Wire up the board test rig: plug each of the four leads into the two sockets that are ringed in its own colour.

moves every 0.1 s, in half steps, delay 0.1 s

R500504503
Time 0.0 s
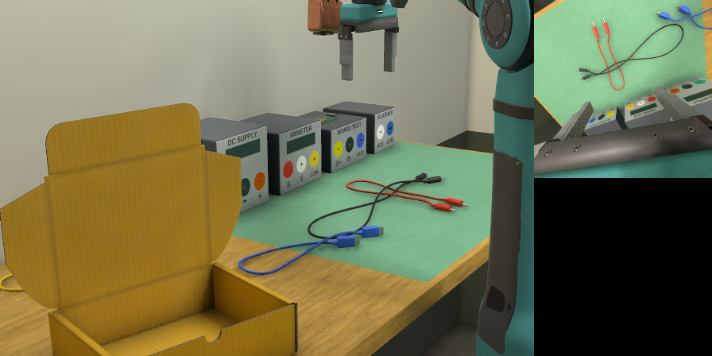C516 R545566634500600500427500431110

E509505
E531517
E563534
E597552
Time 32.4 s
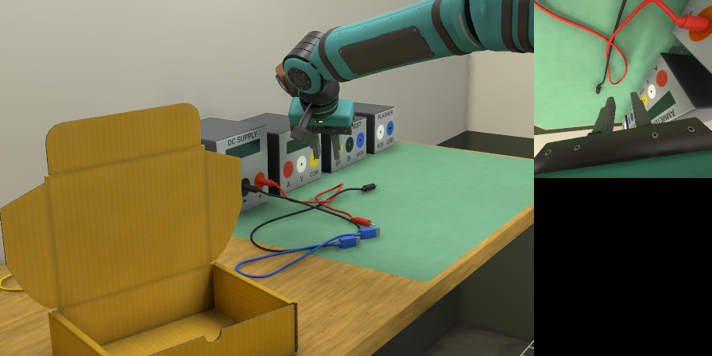C516 R527603633517583553405499532028

R548512526500582497500
R545510526499574497500
R544510525499558497500
R536510523499542497500
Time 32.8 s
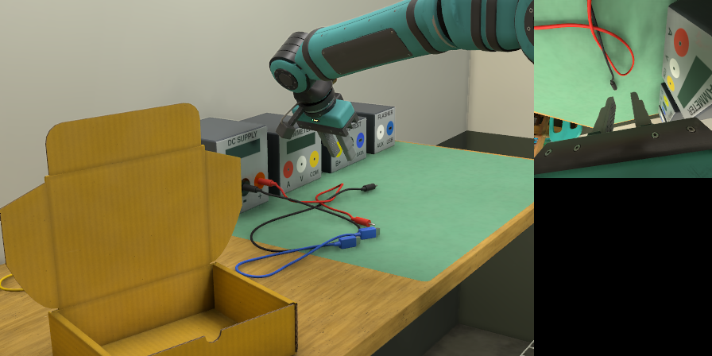C516 R535604637539583540430498571028

R528510520496524499500
R518508514
R509506509498504500500
hold
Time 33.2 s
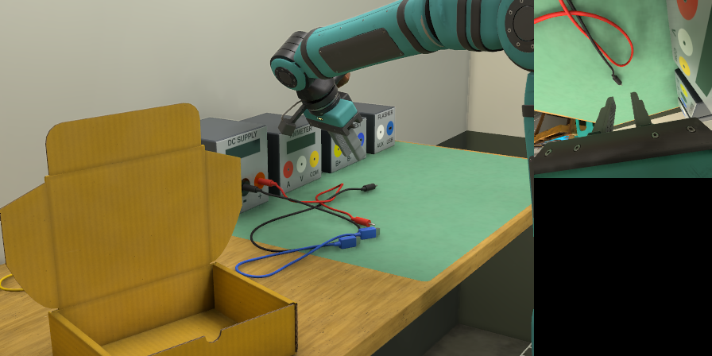C516 R540605640546583531445499583028

R501504504
hold
hold
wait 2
R502512502500498500500
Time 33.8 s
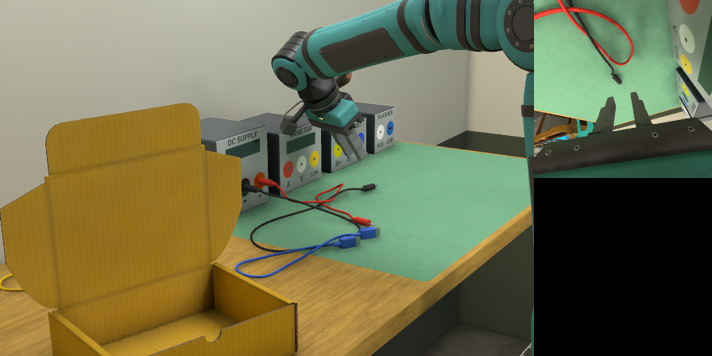C516 R540605640546583531445500583028

R506520503500494500500
R512534501500486500500
R516544502500478500500
R518554503500470500500
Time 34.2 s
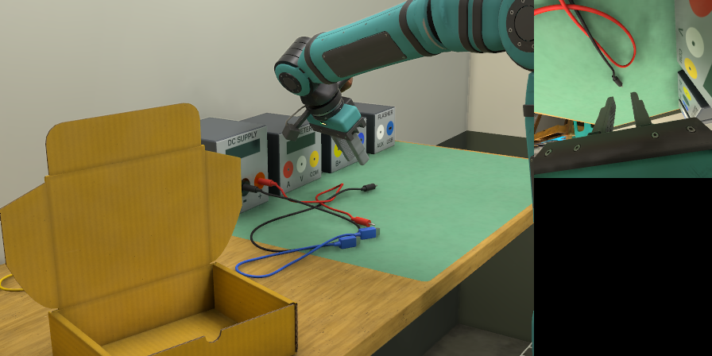C516 R541608640545583533441500581028

R520558502500468500500
R519558505500474500500
R519556507498482499500
R515548511
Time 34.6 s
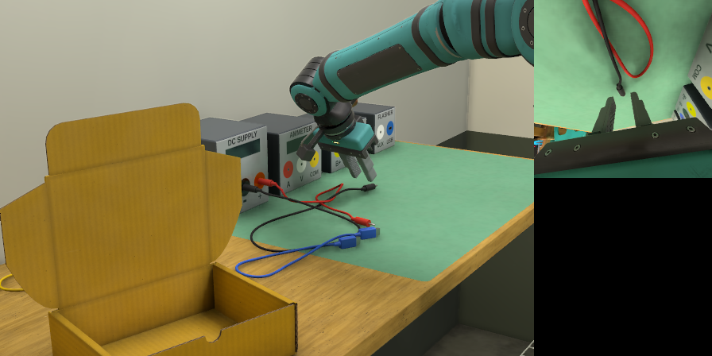C516 R545617640539583540429500571028

R515538512
R509522510
hold
hold
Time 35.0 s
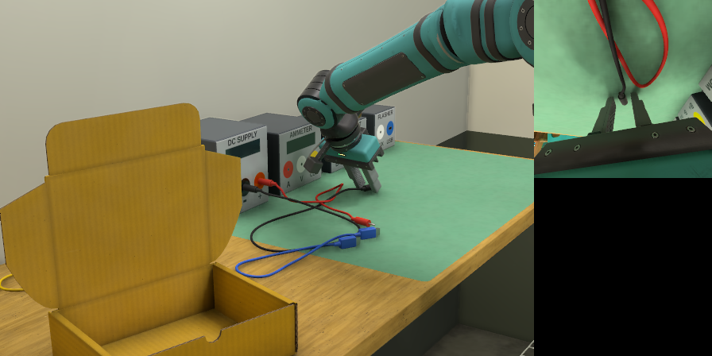C516 R547622642538583540427500569028

hold
R501504504500500500472
hold
hold
R499504502
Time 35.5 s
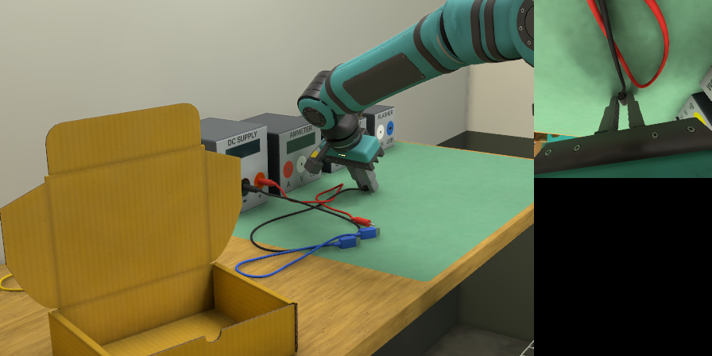C516 R547622642538583540427500569011

hold
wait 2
R499502502
R499496502
R501480504
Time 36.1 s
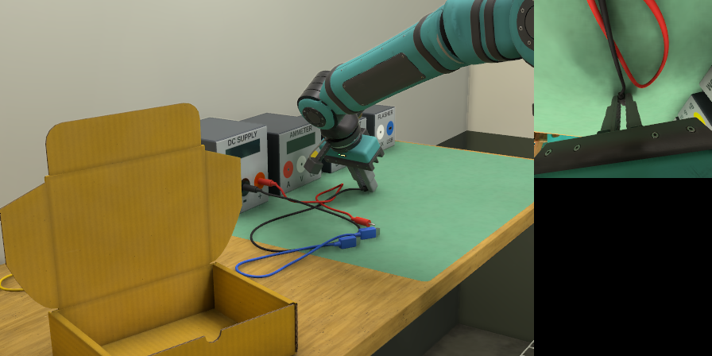C516 R547622642538583540427500569010

R502462507
R510448520502494501500
R517442536502486501500
R519454546503468499500
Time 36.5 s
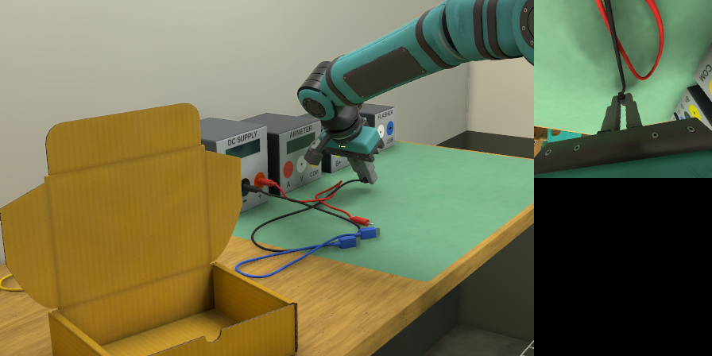C516 R547617643538583541427500568010

R517470550503450497500
R514486550503432497500
R513494551504422497500
R514496553503418499500
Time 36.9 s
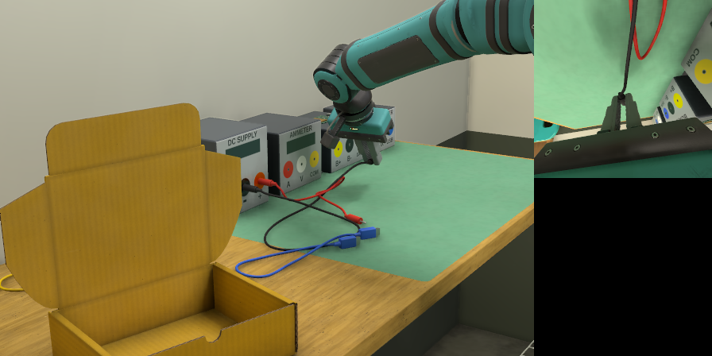C516 R550610650528582550413500549010

R514496551506418500500
R512498549506422500500
R510498545506426501500
R510498543503430501500
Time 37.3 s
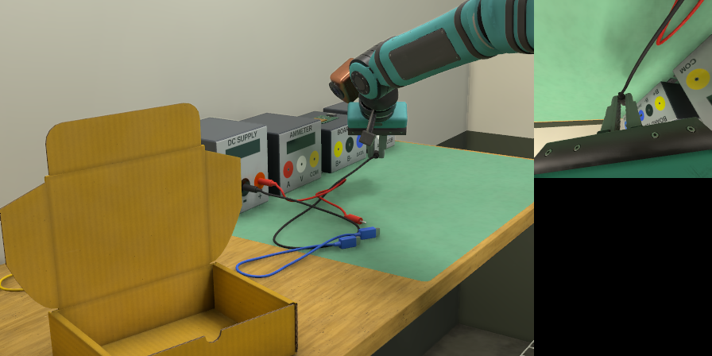C516 R552609658504581558400500505010

R510498539503432501500
R512498538504434501500
R510498537504434501500
R510496537504432502500
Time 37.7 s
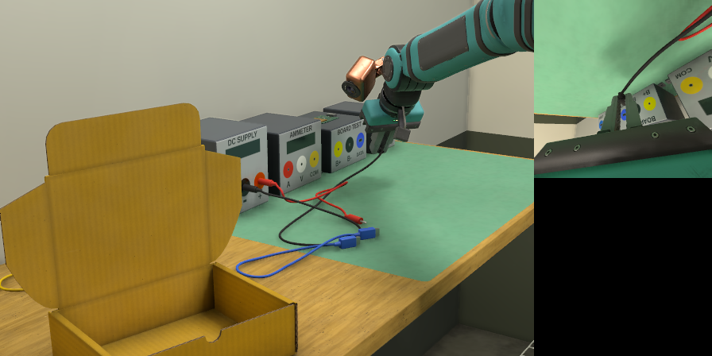C516 R554608664481580557405500467010

R509496538504430502500
R509500539504430504500
R502504545503436505500
R489514559501452502500
